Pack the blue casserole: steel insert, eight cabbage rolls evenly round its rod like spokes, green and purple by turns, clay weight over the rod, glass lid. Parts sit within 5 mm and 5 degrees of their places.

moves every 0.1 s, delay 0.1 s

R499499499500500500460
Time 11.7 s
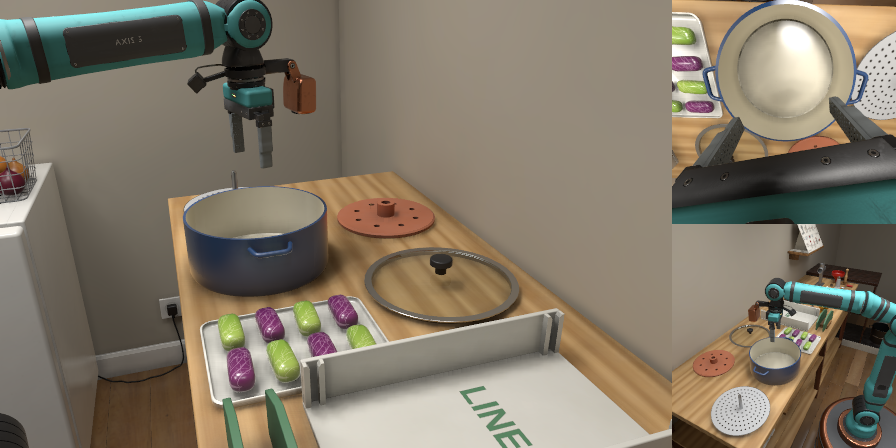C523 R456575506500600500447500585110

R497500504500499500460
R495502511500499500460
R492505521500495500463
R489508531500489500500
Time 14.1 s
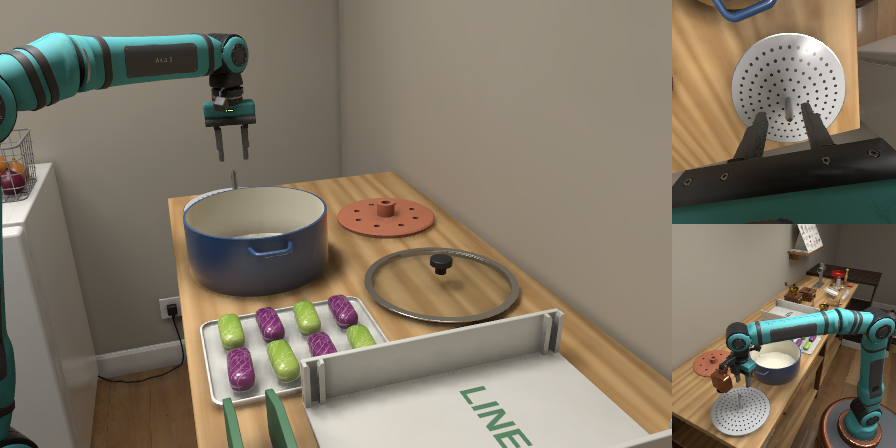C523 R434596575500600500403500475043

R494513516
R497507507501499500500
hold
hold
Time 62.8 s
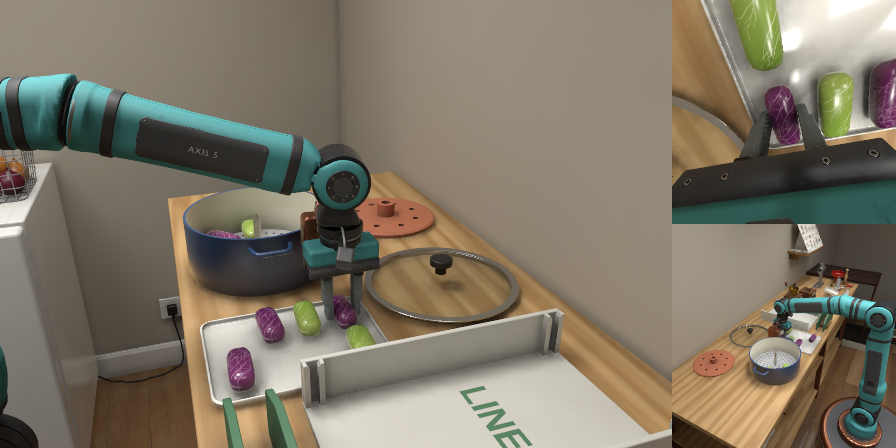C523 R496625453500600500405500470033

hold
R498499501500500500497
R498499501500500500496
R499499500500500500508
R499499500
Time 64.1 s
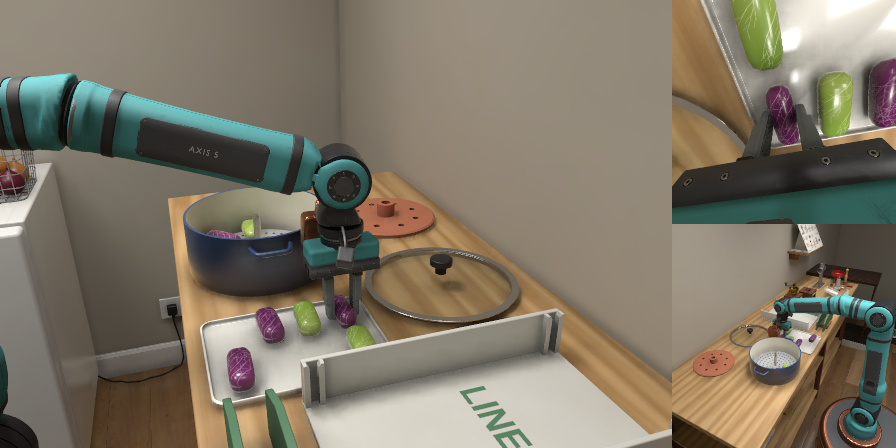C523 R496624453500600500405500470030

R497452504500501500500
R493443513500506500500
R488441525500512500500
R482447539500517500500
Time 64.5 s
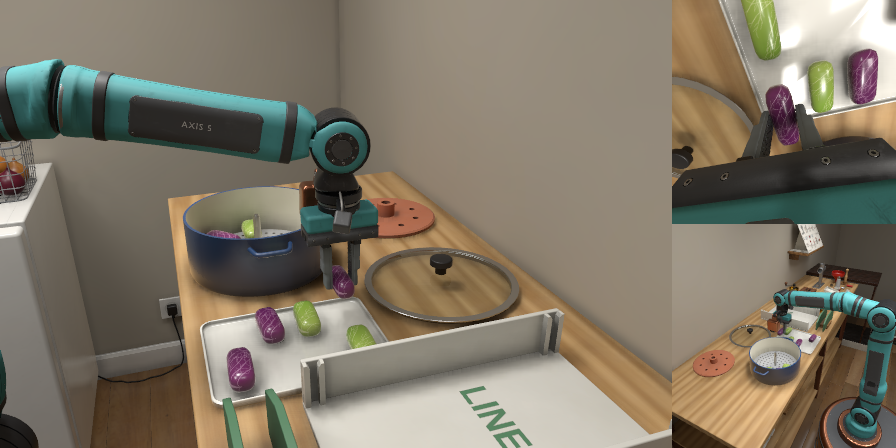C523 R495609455500600500404500473030

R478457550500519500500
R474468558500520500500
R472477562500521500500
R470485564500521500500
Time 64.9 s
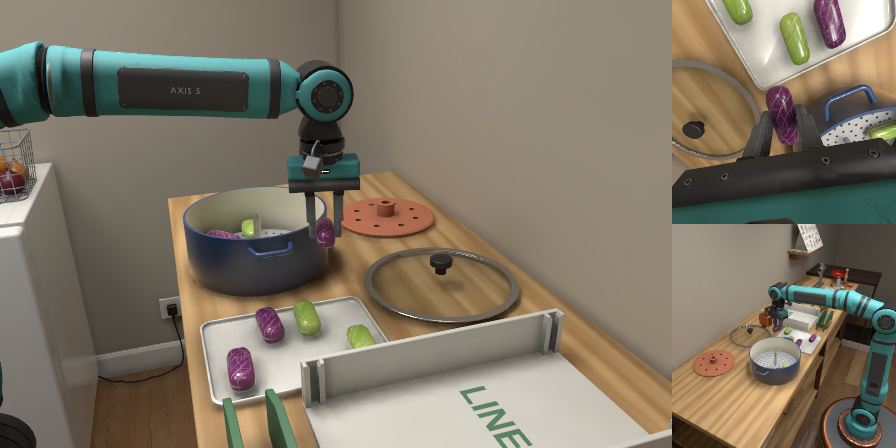C523 R489596471500600500400500494030

R470491565501522500500
R471495566501522500500
R471497567501522500500
R471499567501521500500
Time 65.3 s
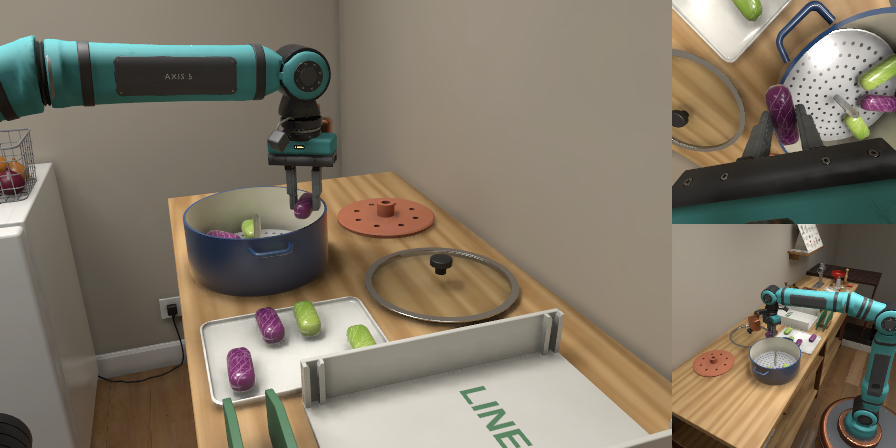C523 R479593493500600499402500519030

R470500566501521500500
R471500563501518500500
R474499557500515500500
R479499547500509500500
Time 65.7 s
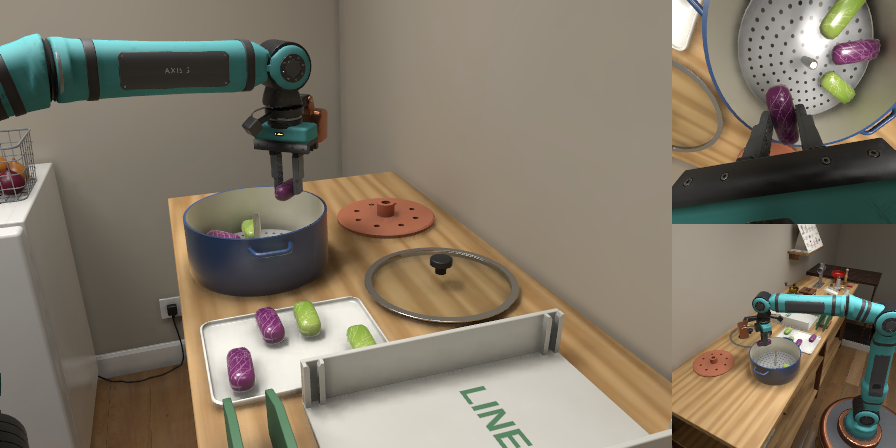C523 R470593514500600500409500541030

R484500534
R490500520501502500500
R495499509
hold
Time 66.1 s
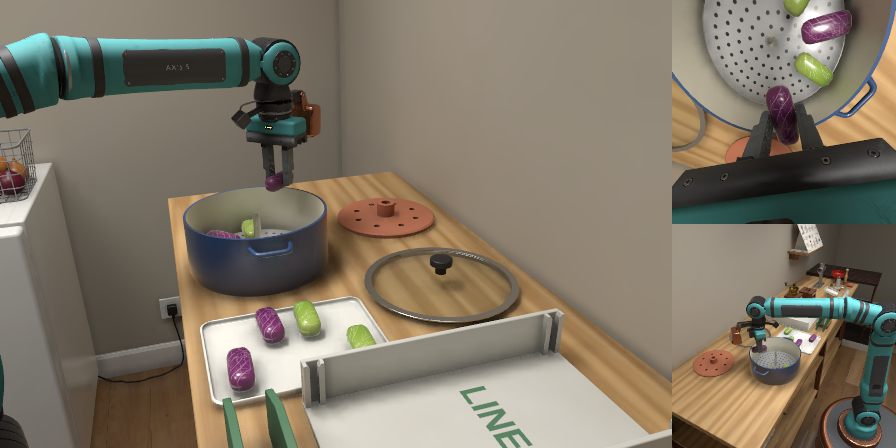C523 R465593525500600499411500546030

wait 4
R500499498
hold
R500499498
hold
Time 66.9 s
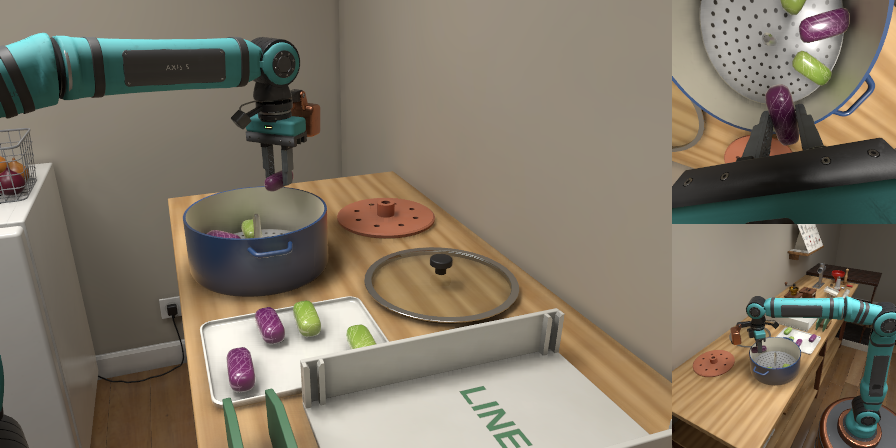C523 R465593525500600500412500547030

hold
R499505499
R499514499
R500527500
R500537500
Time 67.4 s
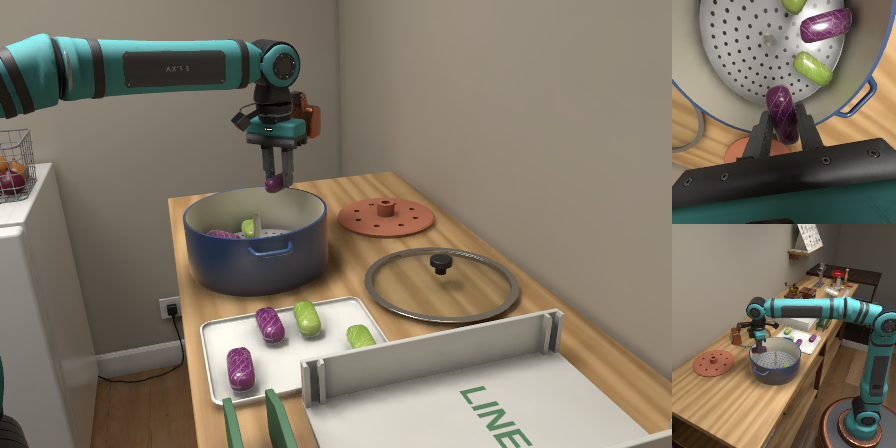C523 R465595525500600500412500547030

R500546500
R499550499
R499546499
R499538499
